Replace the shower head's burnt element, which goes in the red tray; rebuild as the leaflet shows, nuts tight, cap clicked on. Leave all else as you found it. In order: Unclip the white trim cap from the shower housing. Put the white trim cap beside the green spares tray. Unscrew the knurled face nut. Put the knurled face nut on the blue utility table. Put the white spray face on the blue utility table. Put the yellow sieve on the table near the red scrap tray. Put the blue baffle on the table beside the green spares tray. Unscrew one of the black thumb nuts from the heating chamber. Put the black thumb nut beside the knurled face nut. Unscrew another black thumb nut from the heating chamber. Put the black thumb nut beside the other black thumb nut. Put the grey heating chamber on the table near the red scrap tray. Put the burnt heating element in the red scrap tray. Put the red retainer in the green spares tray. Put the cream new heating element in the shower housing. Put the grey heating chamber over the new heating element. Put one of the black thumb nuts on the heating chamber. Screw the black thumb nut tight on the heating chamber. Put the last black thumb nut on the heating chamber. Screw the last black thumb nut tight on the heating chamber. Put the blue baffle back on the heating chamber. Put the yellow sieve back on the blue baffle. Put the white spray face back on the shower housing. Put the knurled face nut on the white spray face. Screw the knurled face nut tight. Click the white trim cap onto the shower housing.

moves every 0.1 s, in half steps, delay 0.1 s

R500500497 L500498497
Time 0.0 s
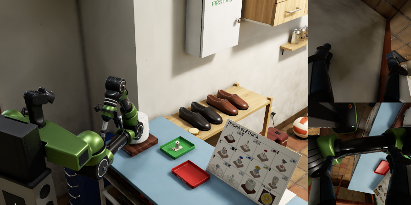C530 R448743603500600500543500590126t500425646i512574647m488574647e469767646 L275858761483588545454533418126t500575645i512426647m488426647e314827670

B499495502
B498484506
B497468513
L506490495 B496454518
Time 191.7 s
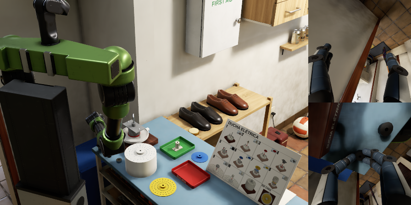C530 R424816675503600497473498404015t500482644i512515646m488514646e452744581 L289758729479588543463533413126t500575645i512426647m488426647e338727643

Rt500496500i500504500m500504500
Rt500493500i500508500m500510500
Ri500506500
Rt500497501m500506500
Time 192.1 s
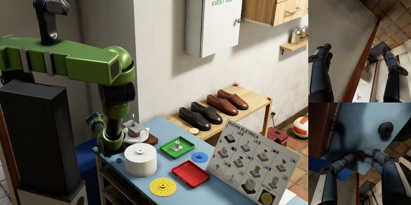C530 R424816675503600497473498404024t500478644i512520646m488518646e452744581 L289758729479588543463533413126t500575645i512426647m488426647e338727643

Rt500499501
hold
hold
R501476497
R503450498
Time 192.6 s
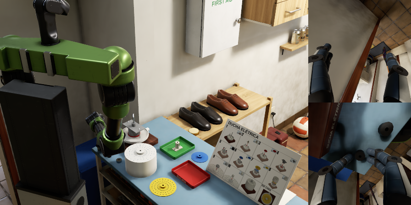C530 R424816675503600497473498404032t500475645i512524646m488524646e452744581 L289758729479588543463533413126t500575645i512426647m488426647e338727643

R515414502501502502500
R530390507501504502500
R551376513501508502500
R564374519501510502500
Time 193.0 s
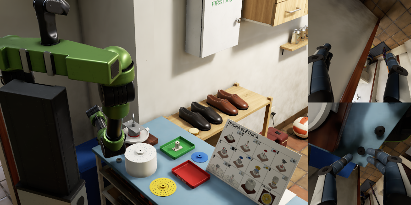C530 R427804676502600498472498404033t500475645i512524646m488524646e453745580 L289758729479588543463533413126t500575645i512426647m488426647e338727643

R575376522500512500500
R581378525503512501500
R584380526502512499500
R587382526503512501500
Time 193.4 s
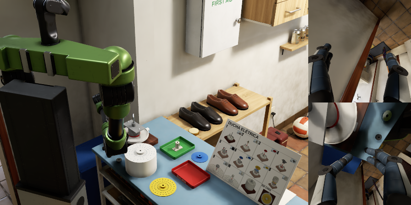C530 R438784680501600499466499406033t500475645i512524646m488524646e455744581 L289758729479588543463533413126t500575645i512426647m488426647e338727643

R592386528501512502500
R601396530501512502500
R606416531500510500500
R606436531500508500500
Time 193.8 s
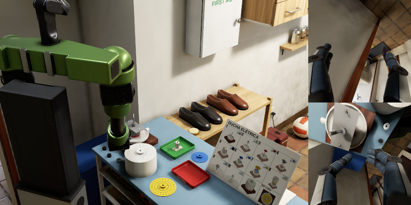C530 R452767684500600500460500408033t500475645i512524646m488524646e459742587 L289758729479588543463533413126t500575645i512426647m488426647e338727643

R595458528500506500500
R577476523
R551488513
R528496507502502499500
